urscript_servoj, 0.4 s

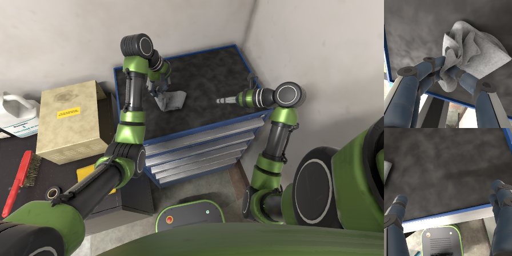R joints 25 -1 131 57 -105 86, 500 -270 705, 57 5 -82, -5 -99 -10, 126, tips 0 -75 145, 12 74 146, -12 74 147. L joints -17 32 91 27 -105 131, 606 35 693, -4 17 -99, 22 -96 -17, 0, tips 0 6 145, 12 -10 147, -12 -10 147. Torso joints 683. Base. Camera 97 -13 1311, 46 -8 -89, -18 -98 0
servoj([0.4286, -0.0240, 2.2939, 0.9973, -1.8264, 1.4968]) # right
rq_move(0) # right
set_thumb([0.000, -0.075, 0.145]) # right
set_index([0.012, 0.074, 0.146]) # right
set_middle([-0.012, 0.074, 0.147]) # right
servoj([-0.2911, 0.5634, 1.5885, 0.4698, -1.8391, 2.2874]) # left
rq_move(255) # left
set_thumb([0.000, 0.006, 0.145]) # left
set_index([0.012, -0.010, 0.147]) # left
set_middle([-0.012, -0.010, 0.147]) # left
set_torso([0.683])
set_base([0.000, 0.000, 0.0000])

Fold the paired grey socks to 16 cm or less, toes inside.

servoj([0.4291, -0.0238, 2.2934, 0.9985, -1.8265, 1.4966]) # right
set_middle([-0.012, 0.074, 0.146]) # right
servoj([-0.4729, 0.7301, 1.2044, 0.1810, -1.7968, 2.2436]) # left
set_thumb([0.000, -0.017, 0.131]) # left
set_index([0.012, 0.009, 0.138]) # left
set_middle([-0.012, 0.010, 0.137]) # left
set_base([0.000, 0.000, -0.0001])
